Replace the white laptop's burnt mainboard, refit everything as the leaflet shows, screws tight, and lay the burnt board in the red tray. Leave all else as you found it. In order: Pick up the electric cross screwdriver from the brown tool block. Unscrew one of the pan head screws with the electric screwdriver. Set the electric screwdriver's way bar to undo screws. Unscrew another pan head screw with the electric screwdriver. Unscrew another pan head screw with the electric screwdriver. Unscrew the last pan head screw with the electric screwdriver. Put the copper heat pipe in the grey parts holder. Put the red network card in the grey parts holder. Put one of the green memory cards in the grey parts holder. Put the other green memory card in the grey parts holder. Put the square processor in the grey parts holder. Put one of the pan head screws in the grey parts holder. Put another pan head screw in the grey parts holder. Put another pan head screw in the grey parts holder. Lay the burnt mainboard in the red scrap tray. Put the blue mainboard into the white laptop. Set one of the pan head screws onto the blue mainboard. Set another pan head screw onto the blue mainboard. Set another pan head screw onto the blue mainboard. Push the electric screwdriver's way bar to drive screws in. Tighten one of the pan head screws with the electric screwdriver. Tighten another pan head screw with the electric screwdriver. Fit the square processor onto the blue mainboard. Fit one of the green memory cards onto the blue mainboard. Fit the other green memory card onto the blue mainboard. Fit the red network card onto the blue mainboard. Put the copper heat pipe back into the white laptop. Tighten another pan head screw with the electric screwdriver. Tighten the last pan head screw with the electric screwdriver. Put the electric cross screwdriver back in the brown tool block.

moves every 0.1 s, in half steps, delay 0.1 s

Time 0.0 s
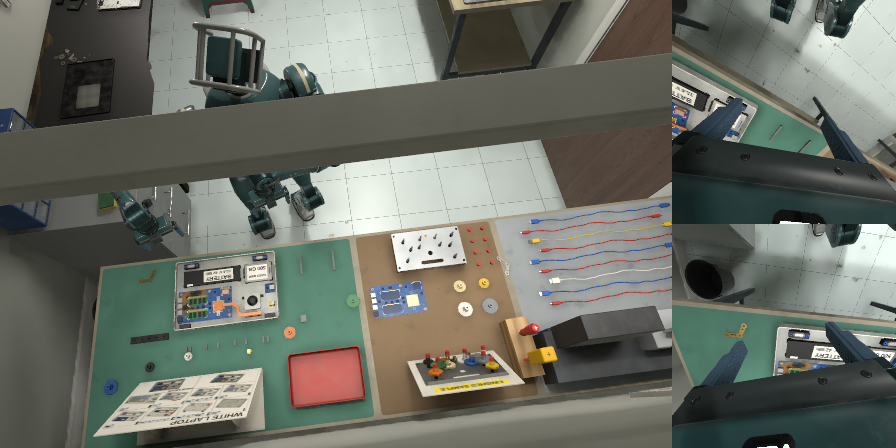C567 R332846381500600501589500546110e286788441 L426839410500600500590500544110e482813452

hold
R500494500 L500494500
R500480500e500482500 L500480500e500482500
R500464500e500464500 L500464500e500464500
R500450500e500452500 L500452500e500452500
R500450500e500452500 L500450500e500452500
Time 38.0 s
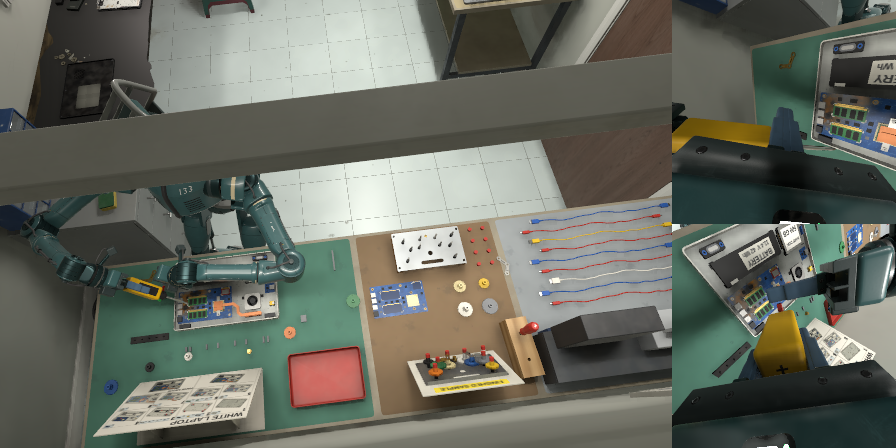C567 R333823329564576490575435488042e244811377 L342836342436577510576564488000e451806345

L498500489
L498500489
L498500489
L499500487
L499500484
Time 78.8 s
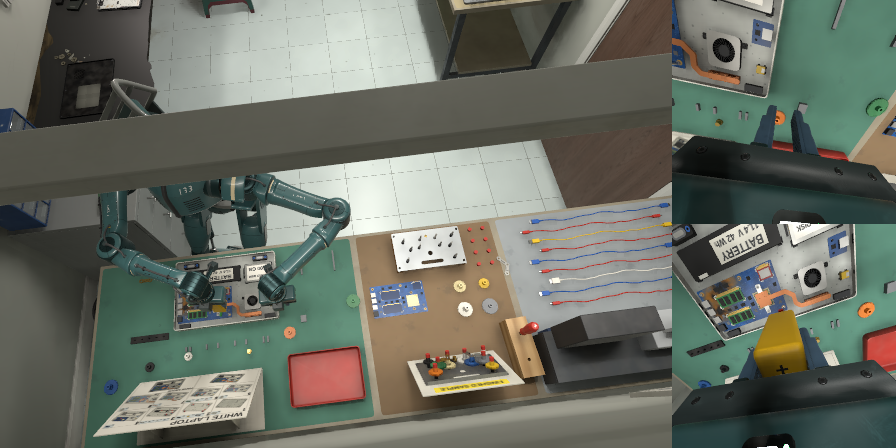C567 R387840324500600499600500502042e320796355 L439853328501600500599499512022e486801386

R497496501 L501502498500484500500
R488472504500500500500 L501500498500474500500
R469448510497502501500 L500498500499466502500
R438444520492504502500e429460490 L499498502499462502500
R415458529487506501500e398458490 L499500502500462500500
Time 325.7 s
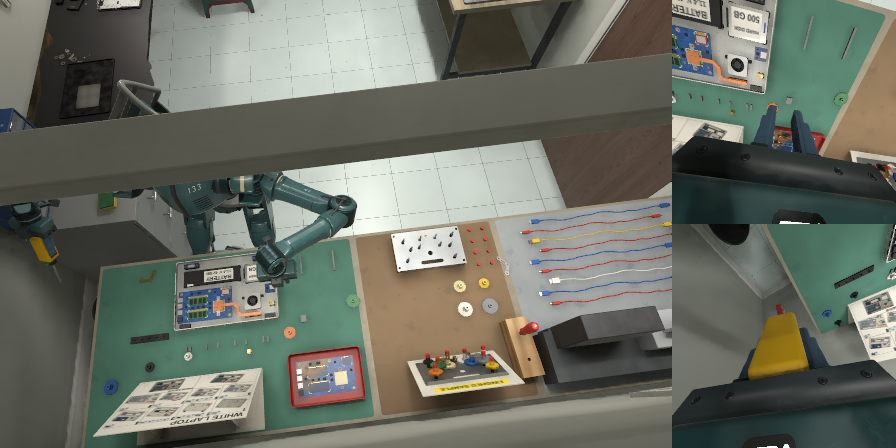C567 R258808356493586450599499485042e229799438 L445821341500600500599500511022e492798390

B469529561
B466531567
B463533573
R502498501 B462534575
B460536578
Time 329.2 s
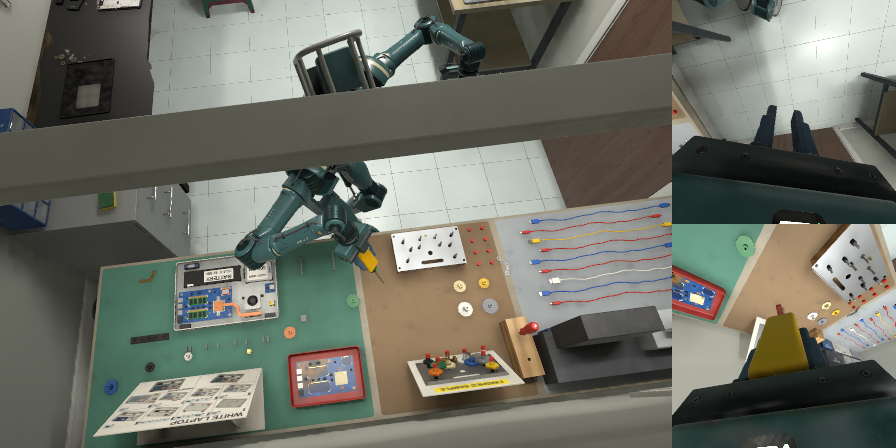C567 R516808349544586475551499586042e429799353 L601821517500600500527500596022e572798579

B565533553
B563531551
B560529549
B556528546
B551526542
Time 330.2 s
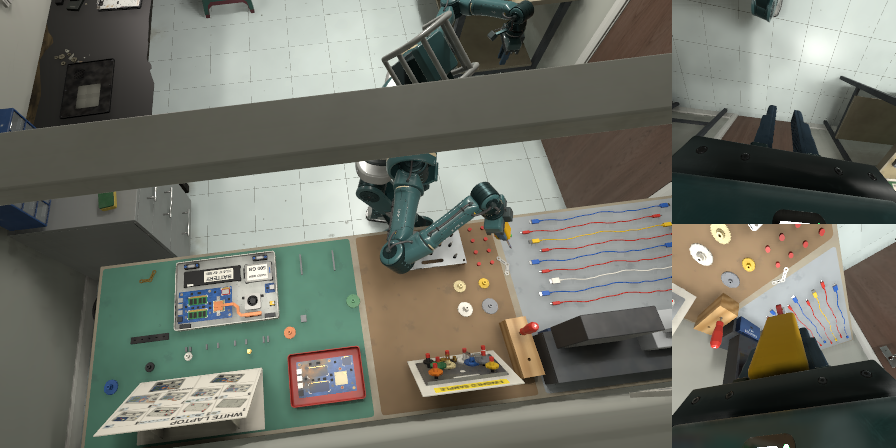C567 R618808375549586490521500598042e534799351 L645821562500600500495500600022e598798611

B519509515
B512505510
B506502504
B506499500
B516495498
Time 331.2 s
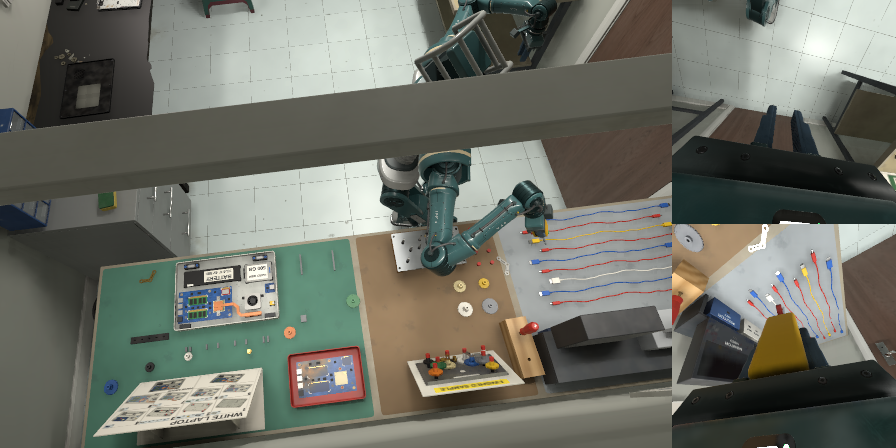C567 R647807375550586492517499598042e564799348 L666821562500600500491500600022e618798610

B562481494
B561482495
B555484495
B547486495
B537489496
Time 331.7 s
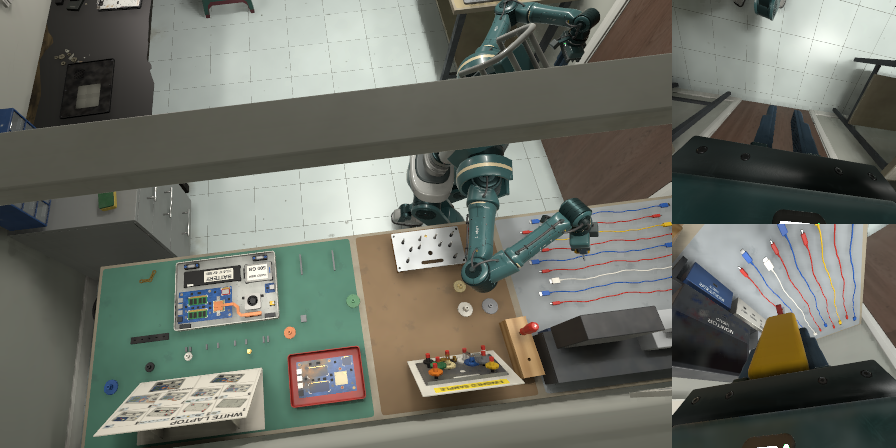C567 R676808361549586491519499598042e592799336 L699821548500600500493500600022e651798597

B525493498
B512497499
hold
hold
hold
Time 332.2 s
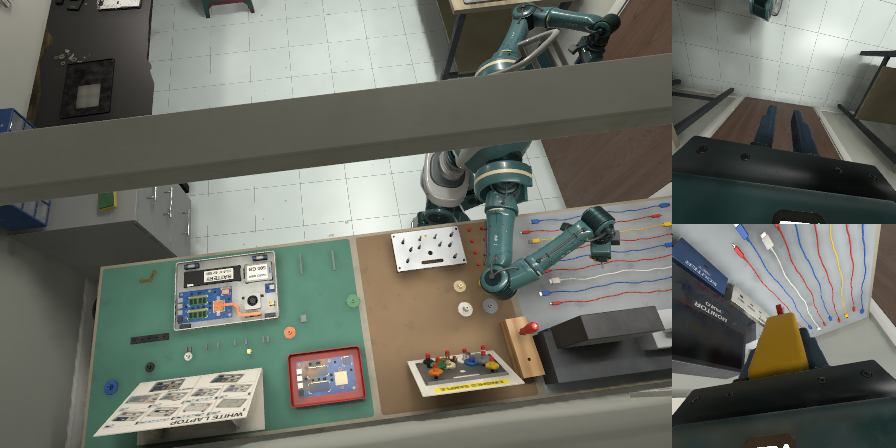C567 R686808356549586490520499598042e602799331 L711821543500600500494500600022e663798591

hold
hold
hold
R481494489495498504500
R460490477489498509500
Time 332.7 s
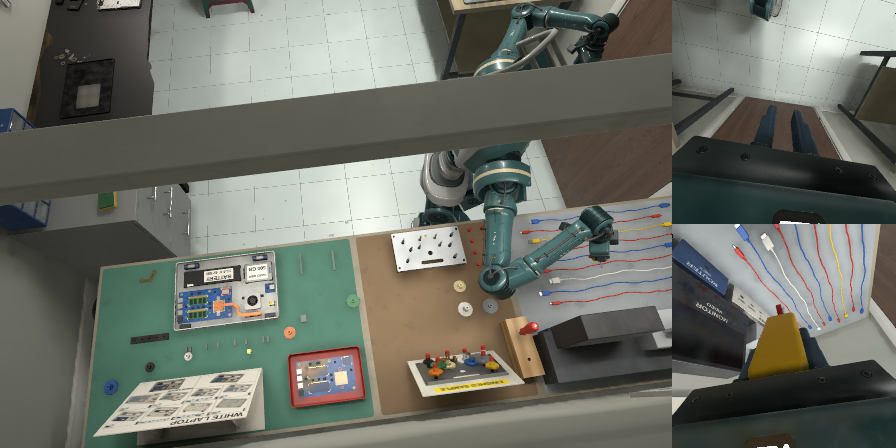C567 R685808356550586490520499598042e602799331 L710821543500600500494500600022e663798592

R433484463480496515500
R416480452474496521500
R405478444471494524500
R402476442470494526500
R400476444470494526500
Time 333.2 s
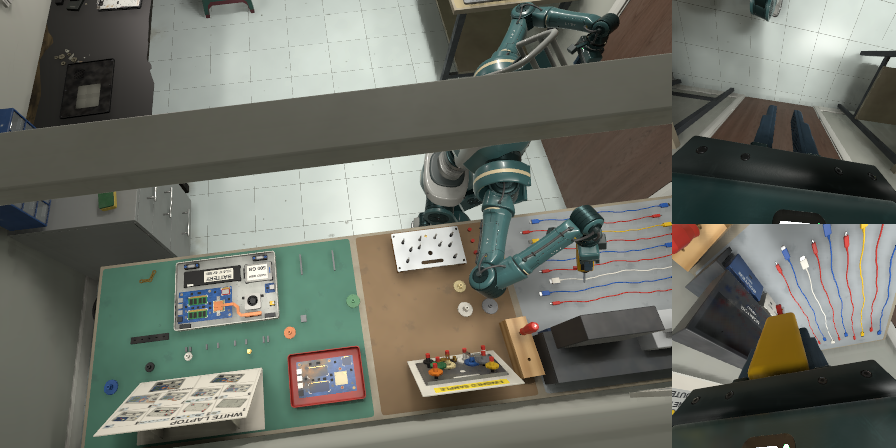C567 R668804346538590477514519597042e594801333 L710821543500600500494500600022e663798592

R402476445471494524500e401460546
R404476446470494523500e391458559
R409476442472494522500e400460567
R428482431480494522500e419450568
R452486418488494521500e439442560
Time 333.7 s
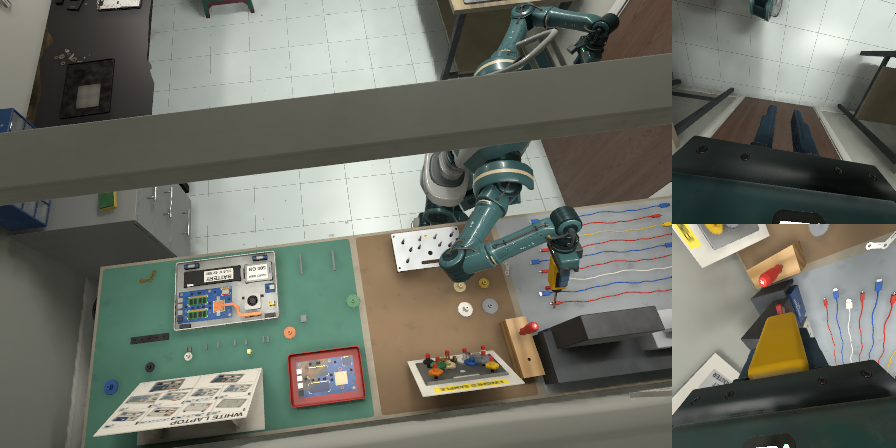C567 R643798332521587456502545589042e571794345 L710821543500600500494500600022e663798592

R478494405498494518500e476448532
R492498395503494514500
R502502392507496515500e527466485
R504506399508496513500e537460482
R507522415515496510500
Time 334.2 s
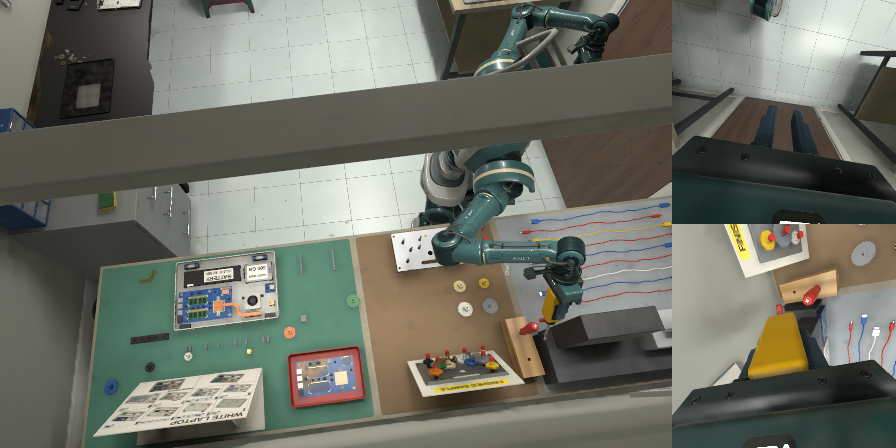C567 R637796308510589455490546588042e567782351 L710821543500600500494500600022e663798592

R512540437523496509500
R516556453530496506500
R518566464535498505500
R517566468537498503500
R518566471535498505500
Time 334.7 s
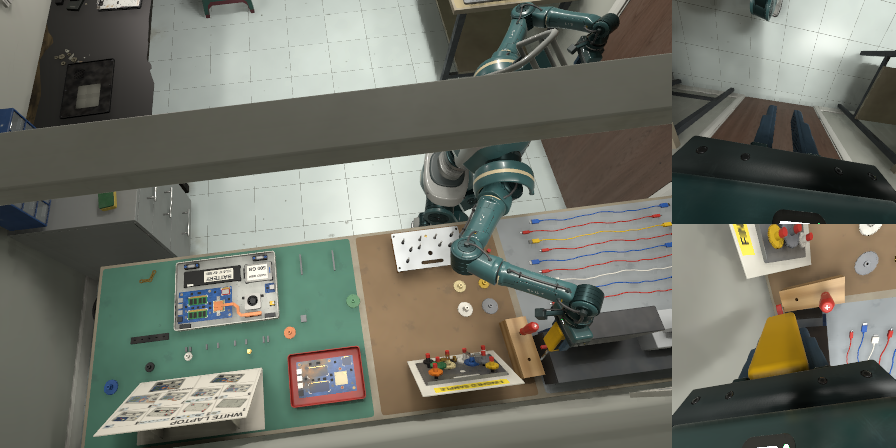C567 R639807291505597476484524596042e578780343 L710821543500600500494500600022e663798592

R515564474529498503500
R511562481522498503500
R504550491513500502500
R501534498
R502516501
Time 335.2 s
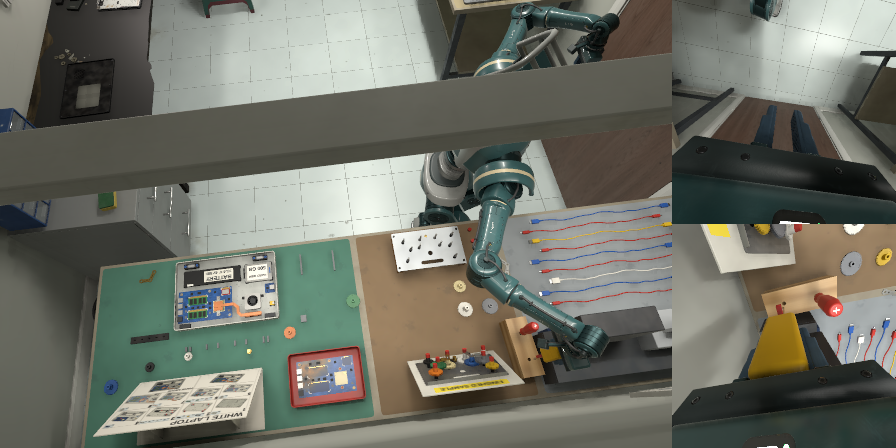C567 R642824285503600501482500598042e589785337 L710821543500600500494500600022e663798592

hold
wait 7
R499498502
hold
R497496501
hold
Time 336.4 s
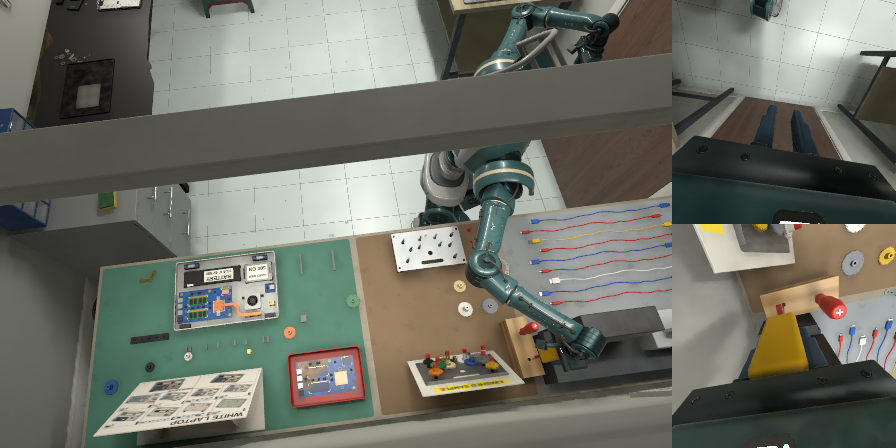C567 R643826285503600501483500598042e588785337 L710821543500600500494500600022e663798592

hold
R501506503
R499514504
R499518504
R499518502
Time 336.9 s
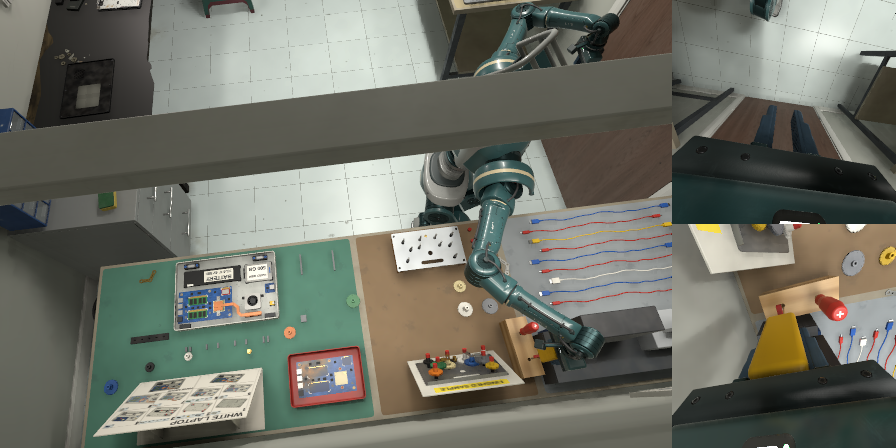C567 R642828286503600501483500598042e588785337 L710821543500600500494500600022e663798592

R500518500
R500518500
R500528500
R499540502
R499550502
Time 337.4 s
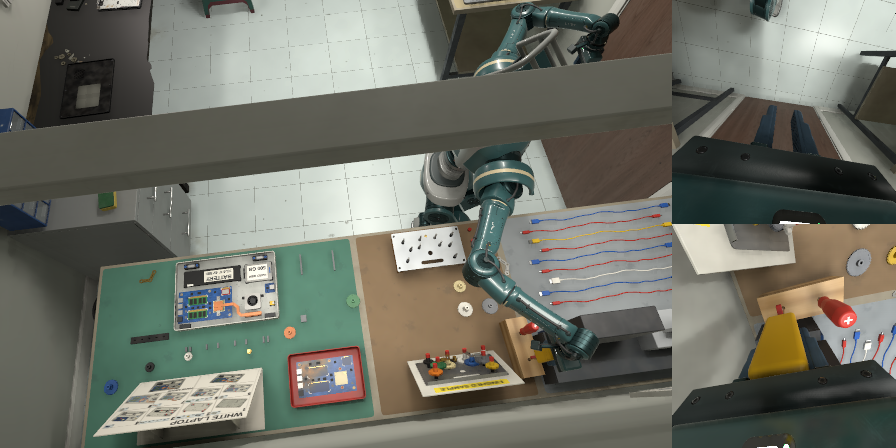C567 R642835286503600500483500598042e587786337 L710821543500600500494500600022e663798592

R501550503
R501542503
R501532503
R501520503
R499510502
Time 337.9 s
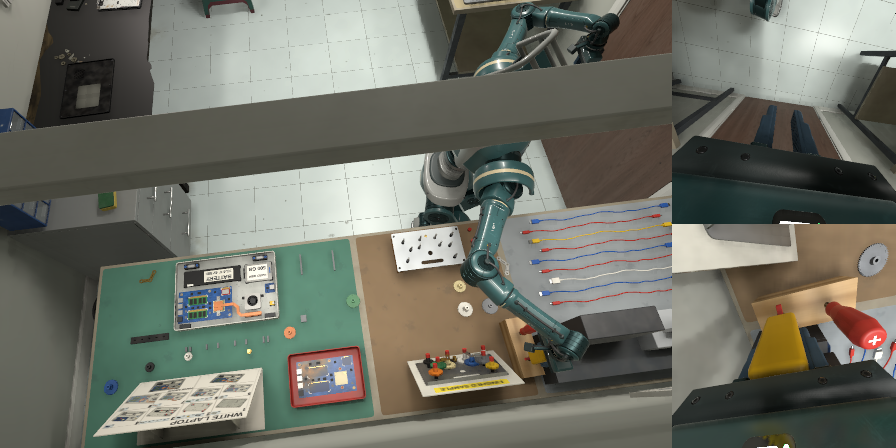C567 R642846286503600499483501599042e586787337 L710821543500600500494500600022e663798592

hold
hold
hold
R501500503502500501524
hold
hold
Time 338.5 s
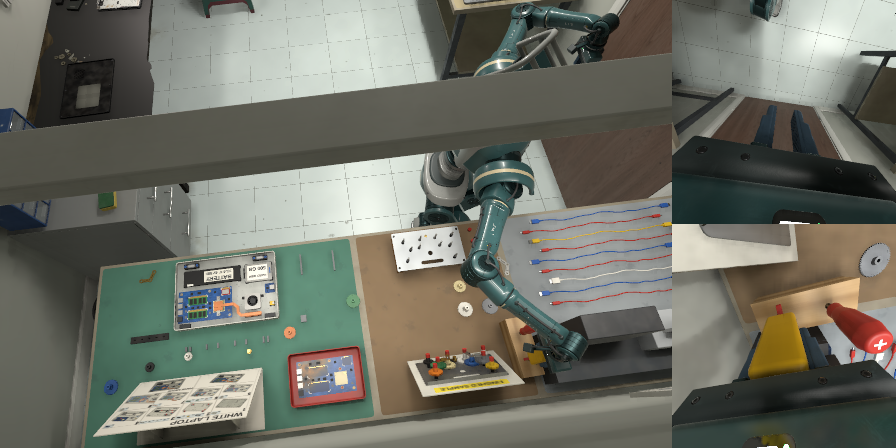C567 R642847286503600500483500598047e586787337 L710821543500600500494500600022e663798592

hold
hold
hold
R500492500
R500480500
R498458499
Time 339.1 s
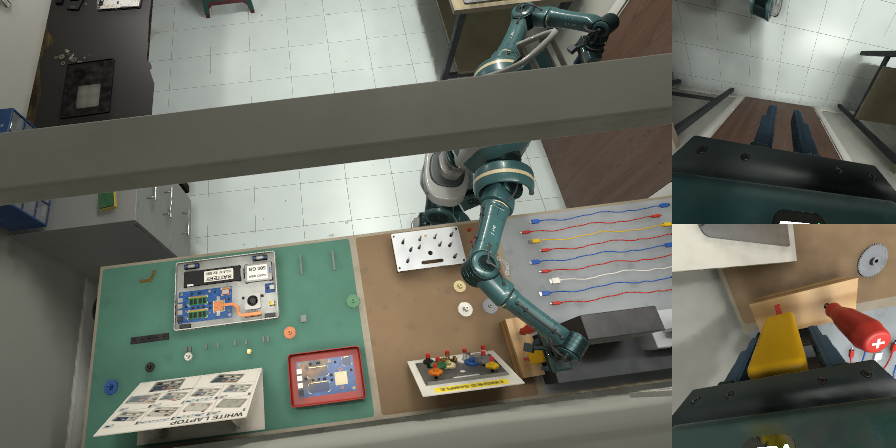C567 R642847286502600501483500598066e587787337 L710821543500600500494500600022e663798592

R498428499
R497406501
R495396504
R484406523
R463430550500500500500
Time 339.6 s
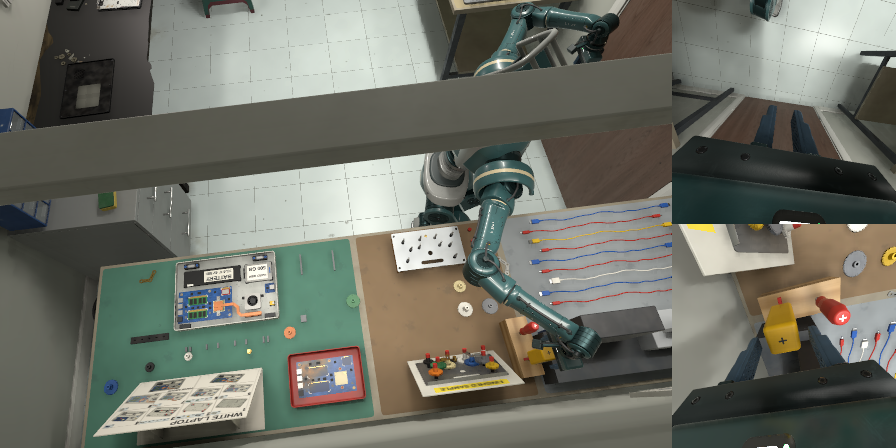C567 R642828286503600501483500598066e587785337 L710821543500600500494500600022e663798592

R454456563e437468542
R456472560e444466542
R473486540
R488496518
hold
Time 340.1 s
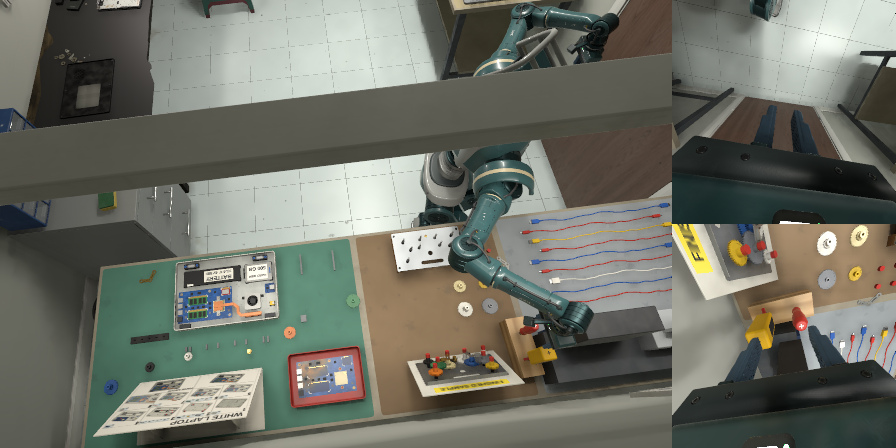C567 R633816299503600500482501598066e575778346 L710821543500600500494500600022e663798592

hold
hold
hold
hold
hold
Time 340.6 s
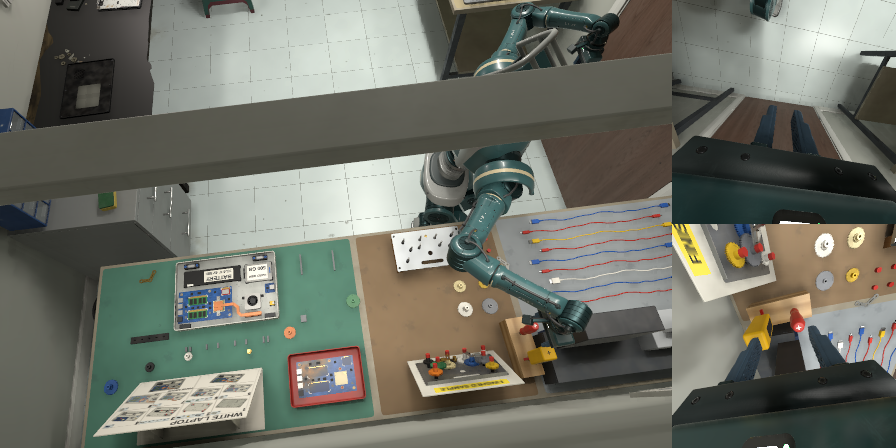C567 R632816300503600500482500598066e575778346 L710821543500600500494500600022e663798592

hold
hold
hold
hold
